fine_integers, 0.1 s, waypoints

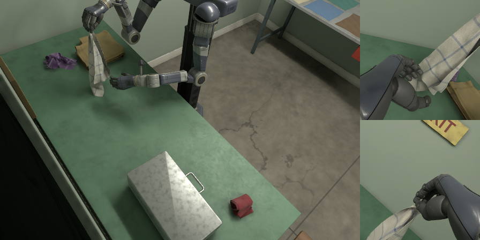R 551 -116 1213, 55 20 -81, 76 27 59, 0, tips 16 50 120, 23 55 124, 3 56 124, -13 52 122, -28 54 110. L 504 8 971, -6 -90 -43, -100 7 -2, 50, tips 15 -15 124, 21 -79 125, 4 -79 125, -13 -80 121, -27 -82 110. Base. Camera 991 990 2041, -44 -40 -80, -77 64 10
55059,-11570,121283,15539,21976,7145,0,1570,4986,11992,2270,5520,12448,319,5566,12409,-1261,5161,12179,-2803,5368,10961,50426,793,97071,14577,-15918,9404,4981,1468,-1460,12441,2127,-7948,12546,375,-7933,12527,-1282,-7991,12138,-2713,-8236,10953,0,0,0

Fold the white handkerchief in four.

55038,-11630,121313,15542,21974,7163,0,1851,6490,11230,1980,4242,11892,399,4944,12125,-1261,5247,12181,-2795,5365,10962,51272,475,98012,14451,-15237,9591,5008,1478,-1438,12441,2124,-7965,12547,379,-7940,12523,-1279,-8009,12140,-2703,-8235,10954,-21,11,-2
